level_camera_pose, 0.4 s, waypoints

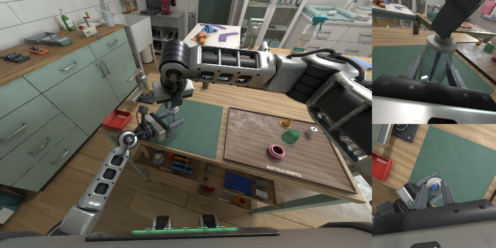R -51 309 345, -14 91 39, 95 0 33, 31. L -45 393 354, 72 20 66, 68 0 -74, 57. Base. Camera 462, 0 78 63, 100 0 0
R487577336486591539595500533031 L489598338572520566568500426057 B500500500

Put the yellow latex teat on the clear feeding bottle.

R492572336488591539596501528031 L489599338572521566568500426047
